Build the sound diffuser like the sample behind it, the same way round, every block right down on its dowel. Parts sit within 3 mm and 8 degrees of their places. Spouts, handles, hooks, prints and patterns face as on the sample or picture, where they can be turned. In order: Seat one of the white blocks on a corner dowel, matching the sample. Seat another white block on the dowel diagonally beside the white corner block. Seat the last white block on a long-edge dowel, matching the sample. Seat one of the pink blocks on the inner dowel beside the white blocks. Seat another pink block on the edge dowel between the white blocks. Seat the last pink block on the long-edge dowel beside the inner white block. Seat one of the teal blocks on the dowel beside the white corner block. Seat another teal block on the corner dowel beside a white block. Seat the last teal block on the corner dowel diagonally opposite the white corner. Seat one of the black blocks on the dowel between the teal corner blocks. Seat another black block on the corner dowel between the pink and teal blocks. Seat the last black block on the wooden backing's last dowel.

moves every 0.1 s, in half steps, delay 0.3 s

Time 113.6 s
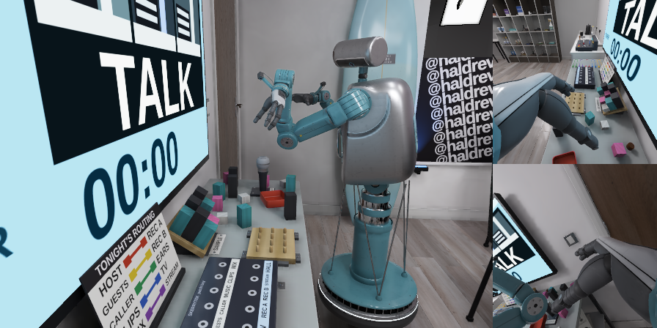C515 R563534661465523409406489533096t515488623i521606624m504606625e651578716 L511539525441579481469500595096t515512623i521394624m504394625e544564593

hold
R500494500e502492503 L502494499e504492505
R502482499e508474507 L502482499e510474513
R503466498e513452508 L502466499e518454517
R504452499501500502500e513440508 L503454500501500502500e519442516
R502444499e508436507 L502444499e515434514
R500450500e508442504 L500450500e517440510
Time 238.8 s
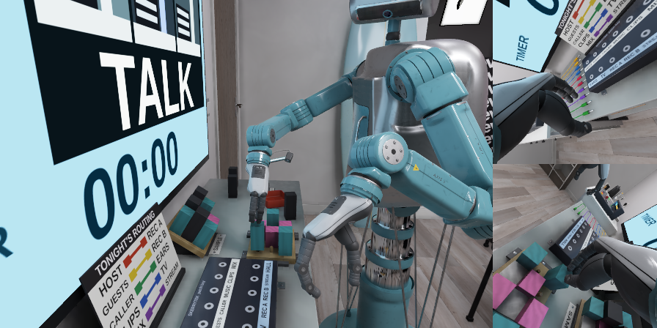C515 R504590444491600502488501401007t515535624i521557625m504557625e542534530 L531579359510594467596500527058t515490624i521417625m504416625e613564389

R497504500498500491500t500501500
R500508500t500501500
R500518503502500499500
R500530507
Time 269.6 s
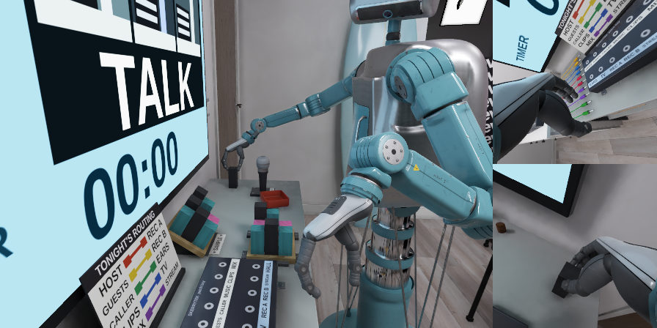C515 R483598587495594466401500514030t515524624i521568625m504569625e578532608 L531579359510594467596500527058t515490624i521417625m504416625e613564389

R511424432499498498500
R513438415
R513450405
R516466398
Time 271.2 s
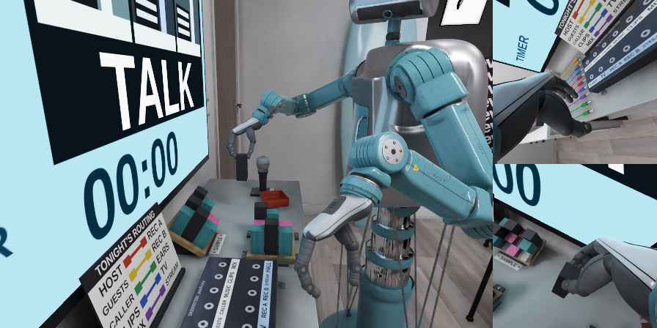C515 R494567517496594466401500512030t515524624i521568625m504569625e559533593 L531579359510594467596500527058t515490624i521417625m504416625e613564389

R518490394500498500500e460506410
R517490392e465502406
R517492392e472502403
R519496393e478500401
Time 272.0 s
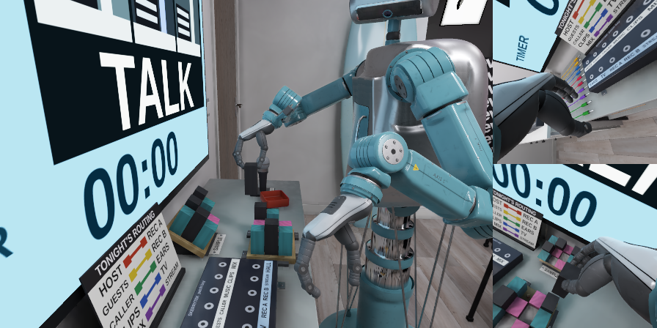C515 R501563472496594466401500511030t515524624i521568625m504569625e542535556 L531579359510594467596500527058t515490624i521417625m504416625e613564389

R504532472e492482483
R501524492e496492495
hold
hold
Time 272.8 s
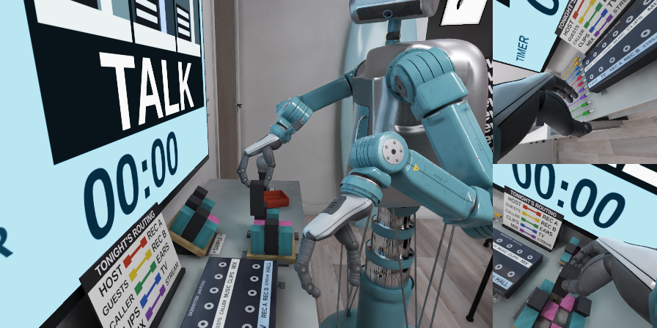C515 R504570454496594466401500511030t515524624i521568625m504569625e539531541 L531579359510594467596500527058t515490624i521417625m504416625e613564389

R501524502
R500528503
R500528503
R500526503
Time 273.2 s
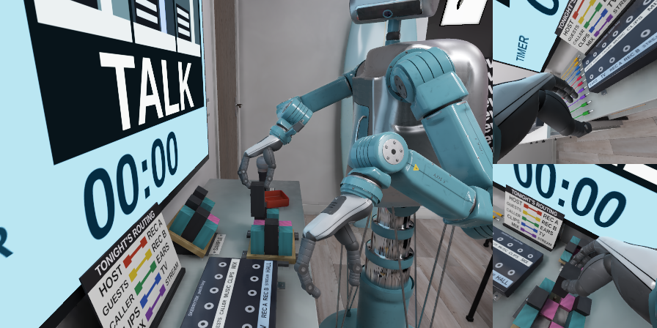C515 R504571454496594466401500510030t515524624i521568625m504569625e539532541 L531579359510594467596500527058t515490624i521417625m504416625e613564389

R501524502
R500524500
R500524497497500500500
R499524496
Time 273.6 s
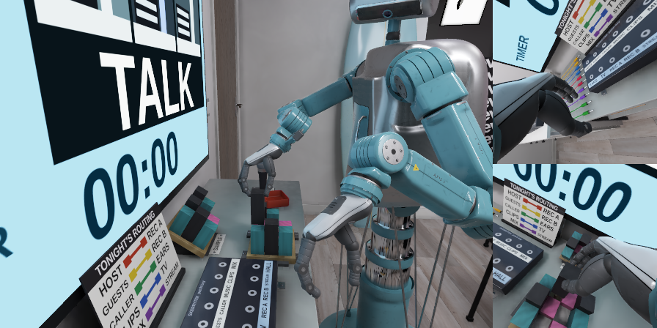C515 R504577455496594466401500510030t515524624i521568625m504569625e541535542 L531579359510594467596500527058t515490624i521417625m504416625e613564389

R499522498e502506503
R500514500498500501500e500500503
Re500500503
hold
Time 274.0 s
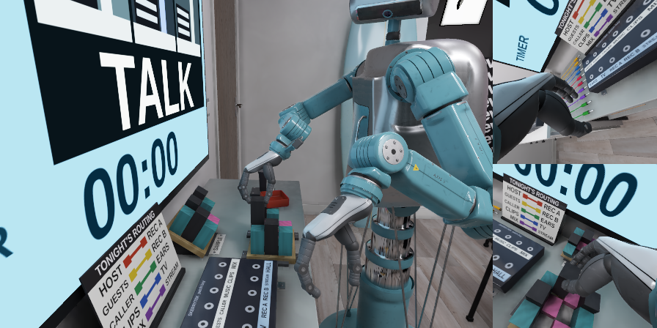C515 R504582454497593465401500510030t515524624i521568625m504569625e542538542 L531579359510594467596500527058t515490624i521417625m504416625e613564389

hold
hold
R500510500502500499500
R500520500504500499500
R502522499
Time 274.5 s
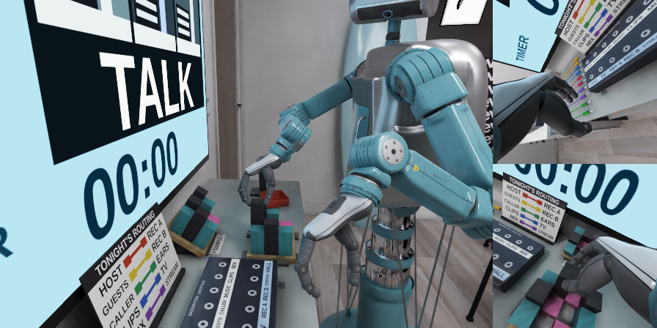C515 R504584454496593464401500510030t515524624i521568625m504569625e542538542 L531579359510594467596500527058t515490624i521417625m504416625e613564389

R502518499
R503516500
R503516500
R503516500
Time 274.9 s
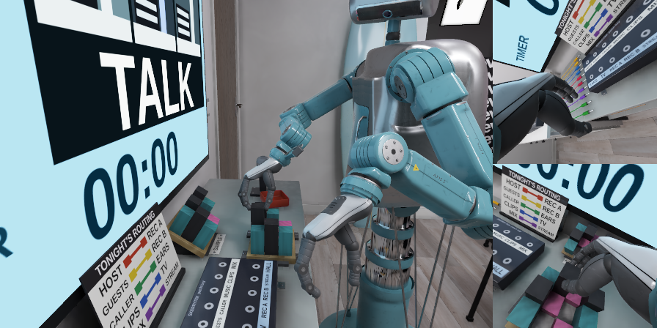C515 R504587454496594466401500510030t515524624i521568625m504569625e543539541 L531579359510594467596500527058t515490624i521417625m504416625e613564389

R501516502500498500500
R501514502500496500500
R501518504
R501518504502498499500
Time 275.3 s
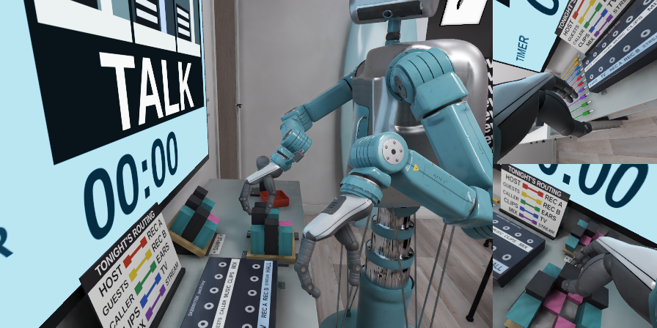C515 R505590454496594466400500510030t515524624i521568625m504569625e544541541 L531579359510594467596500527058t515490624i521417625m504416625e613564389

hold
hold
hold
R500510500t501515497i500491498m500495499
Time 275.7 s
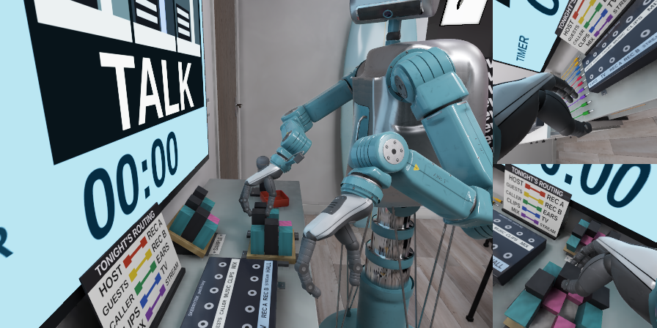C515 R505591455497594465400499508030t516524624i521569625m504569625e544541542 L531579359510594467596500527058t515490624i521417625m504416625e613564389

R500506500t499500500i500499500m500499500
R500504500500500500500t500499500i500501500m500501500
R500496500502500499500t500499500i500502500m500502500
R502472499510502497500t500499500i500502500m500502500
R500450497519502498500t500498500i500502500m500503500
R500460497516502498500
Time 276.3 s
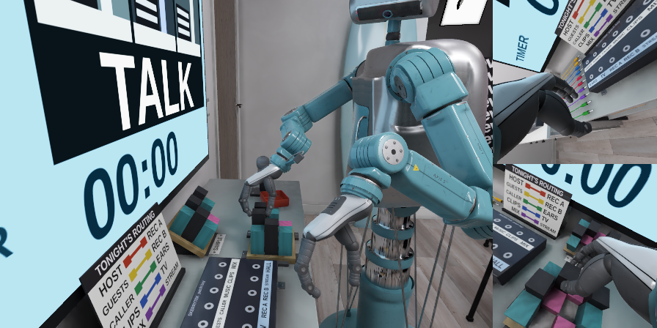C515 R505591455497594466400500508034t516521624i521570625m504570625e544541542 L531579359510594467596500527058t515490624i521417625m504416625e613564389

hold
Rt499500500i500501500
hold
hold
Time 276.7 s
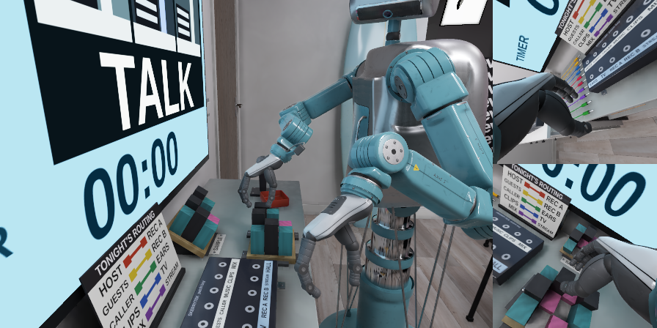C515 R505584454498597475400501509038t516520624i521572625m504573625e542537538 L531579359510594467596500527058t515490624i521417625m504416625e613564389

R499500498503500500500t500506500i500495500m500494500
R499500498507500500500t500511500i500489500m500489500
R499500498510500500500t500512500i500488500m500488500
R500502497512500499500t500511500i500489500m500489500
R500502497510502497500t500503500i500495500m500495500
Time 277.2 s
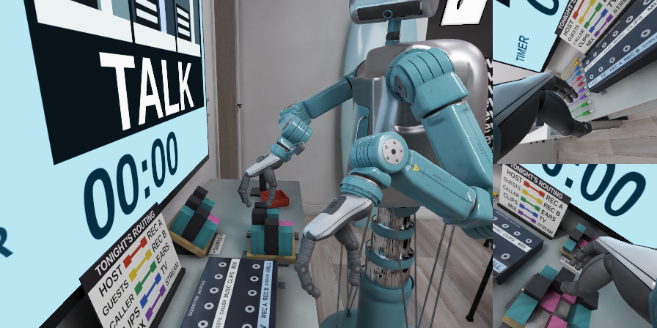C515 R505584455498597476400501509036t515521624i521572625m504572625e542537537 L531579359510594467596500527058t515490624i521417625m504416625e613564389

R500502497510502497500t500504500i500496500m500496500
R499502498509502498500t500500499i500499500m500499500
R499502498509502498500t500501500i500499500
R500502500510502497500i500499500m500499500
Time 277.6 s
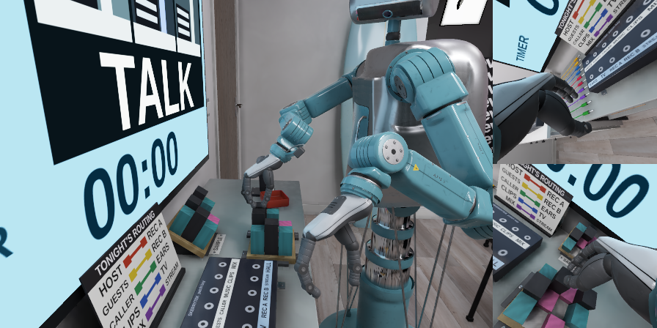C515 R505585454499599483400501510010t516533624i521559626m504558626e542535533 L531579359510594467596500527058t515490624i521417625m504416625e613564389

R500502497510500497500t500501500
R499502498512500499500i500499500
R499502498510502500500
R500506500t499502500
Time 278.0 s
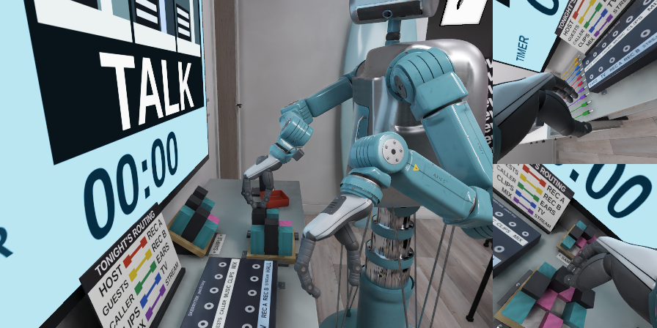C515 R505585454501599490401502511008t516534624i521557626m504557626e542534529 L531579359510594467596500527058t515490624i521417625m504416625e613564389

R501512502502500499500
R502524503
R501534504500500497500
R504546505i500501500m500502500
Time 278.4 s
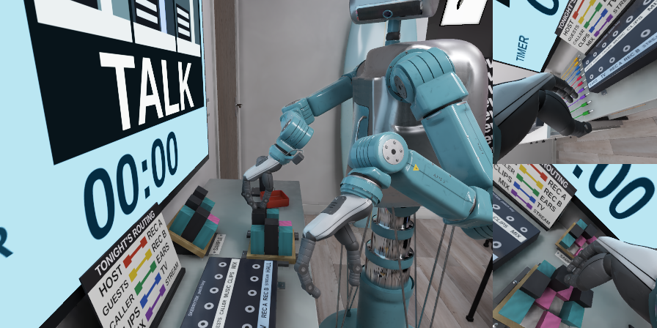C515 R505586454501600496401502512006t516535624i521556626m504556626e543533526 L531579359510594467596500527058t515490624i521417625m504416625e613564389

R505554506t500501500i500502500e518536501
R505548506m500503501e518536501
R504540509i500503501
hold
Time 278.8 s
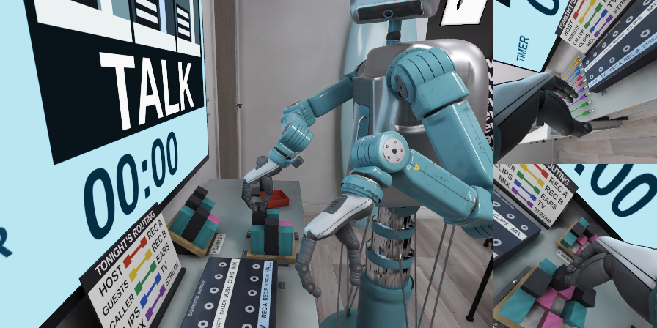C515 R505588454502600496401502512004t515536624i521555625m504555624e543534526 L531579359510594467596500527058t515490624i521417625m504416625e613564389

hold
R501506504502500499500t500498501i500504501m500504502
R501478502500500500500t500487501i500514502m500514502
R504460505496500501500t500474501i500523501m500523501
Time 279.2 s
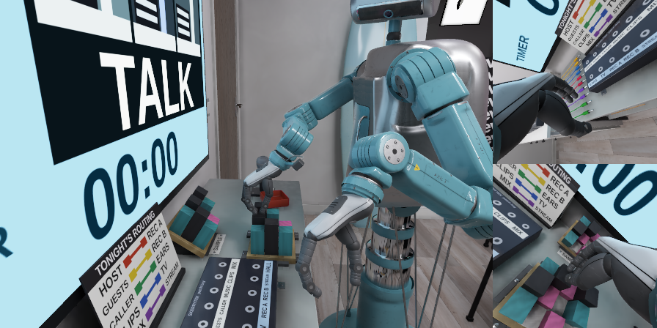C515 R505590454501600495401502511005t515537624i521556625m504557624e545537526 L531579359510594467596500527058t515490624i521417625m504416625e613564389

R510454513490500503500t500474500i500525500m500524500
R521462534482500503500t500482499m500516499
R531468552478500504500i500508499e495514589
R537470562472502503500e501518602
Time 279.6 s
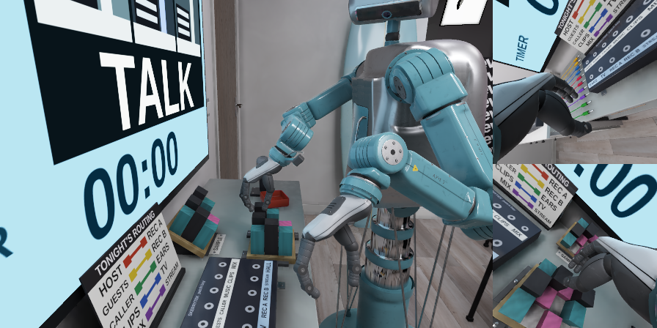C515 R505586455501600494401502511030t515525625i521570627m504570626e544536527 L531579359510594467596500527058t515490624i521417625m504416625e613564389

R540470563471502504500e511520602
R537476555475502504500e516520588
R528482544481500502500
R515490524490500500500
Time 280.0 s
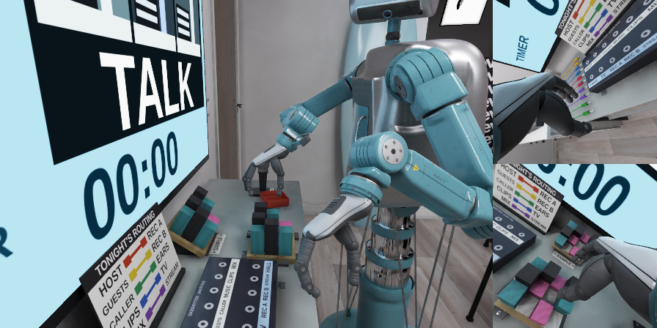C515 R511578463498598479401501511063t515508624i521586626m504586625e543539544 L531579359510594467596500527058t515490624i521417625m504416625e613564389

R506496508
R502500499500500500500
R500502500
hold
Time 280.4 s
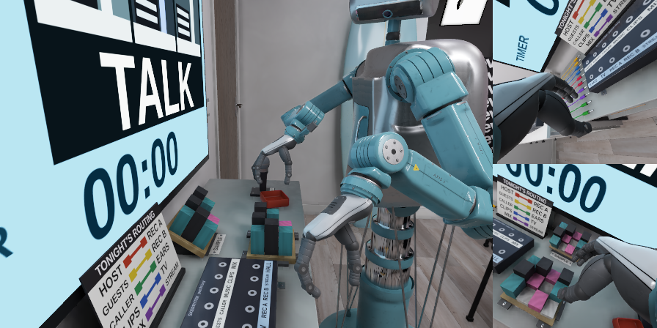C515 R517574472496594465401500512064t515507624i521586625m504586625e546542558 L531579359510594467596500527058t515490624i521417625m504416625e613564389

hold
hold
hold
hold
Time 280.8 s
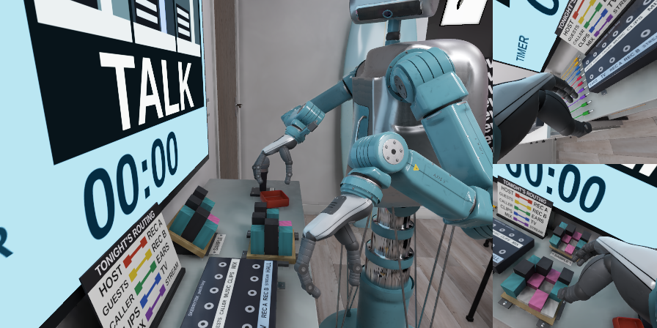C515 R517574472496594465401500512064t515507624i521586625m504586625e546542558 L531579359510594467596500527058t515490624i521417625m504416625e613564389

hold
hold
hold
hold
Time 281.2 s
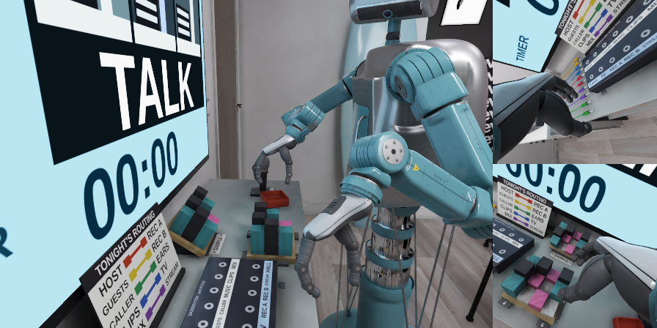C515 R517574472496594465401500512064t515507624i521586625m504586625e546542558 L531579359510594467596500527058t515490624i521417625m504416625e613564389

hold
hold
hold
hold
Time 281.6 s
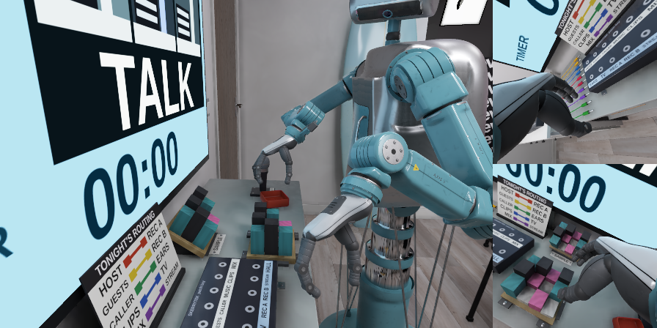C515 R517574472496594465401500512064t515507624i521586625m504586625e546542558 L531579359510594467596500527058t515490624i521417625m504416625e613564389

done
